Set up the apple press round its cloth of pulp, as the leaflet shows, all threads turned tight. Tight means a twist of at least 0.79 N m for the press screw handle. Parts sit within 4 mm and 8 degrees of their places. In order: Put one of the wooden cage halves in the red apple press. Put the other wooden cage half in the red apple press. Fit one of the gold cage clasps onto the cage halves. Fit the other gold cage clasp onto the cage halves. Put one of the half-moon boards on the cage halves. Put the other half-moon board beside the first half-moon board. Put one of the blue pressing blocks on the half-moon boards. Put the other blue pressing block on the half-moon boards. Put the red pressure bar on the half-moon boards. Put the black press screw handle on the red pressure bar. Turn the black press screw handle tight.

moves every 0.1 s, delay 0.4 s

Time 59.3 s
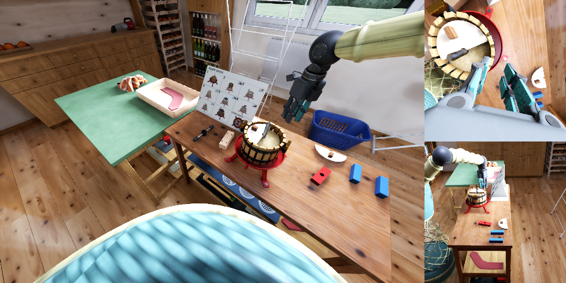C548 R582591364499600500598501521032e634491264

R546527497500516499500e515513493
R546527496500516499500e513513494
R547526496500515499500e513513494
R547526497500515499504e512513496
R546527497500516500500e511513498
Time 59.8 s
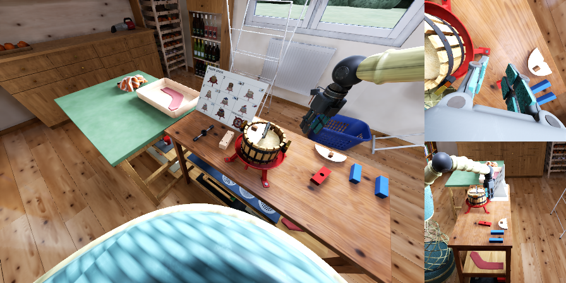C548 R605604363499600500600501495039e643498259

R544527497500517500500e511514498
R540524497500517499500e509513499
R535522497500516499500
R529520499500511499500
R522517499500505499503
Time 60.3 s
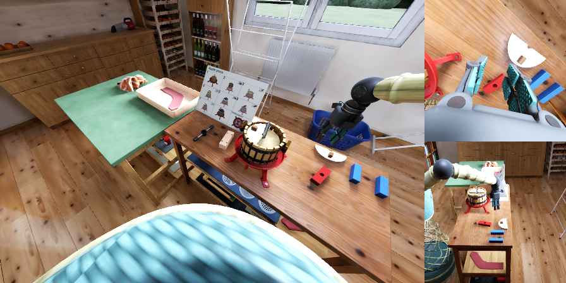C548 R632620361499600500593501464044e650506257

R513512499
R504505499501501500500
R500500500
hold
hold
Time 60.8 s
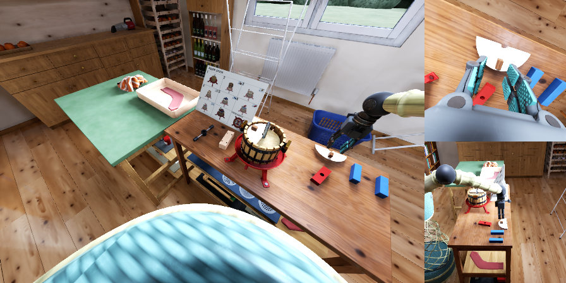C548 R650632360500600500582500443046e654512258

hold
R500509501
R501519501e503511508
R501525501e503513509
R501523501e502511509
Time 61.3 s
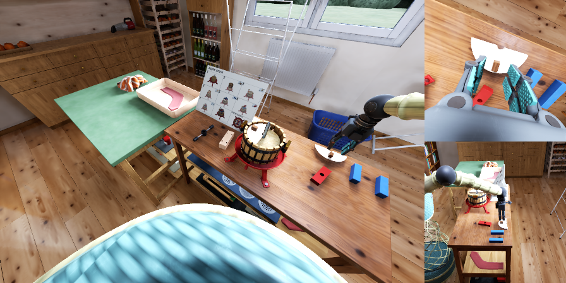C548 R652633360499600501582501442047e655513257

R500515501e502508506
R499508500e501504503
Re500501501
hold
hold
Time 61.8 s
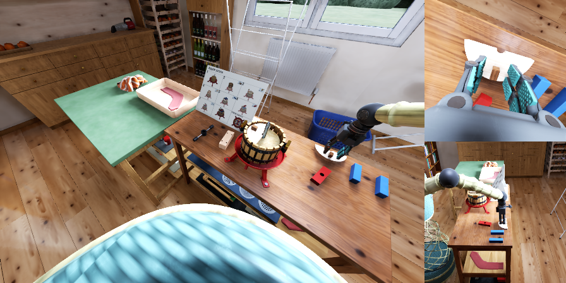C548 R652643361499600500582501443047e656517261

R500500500500500500462
hold
hold
hold
hold
hold
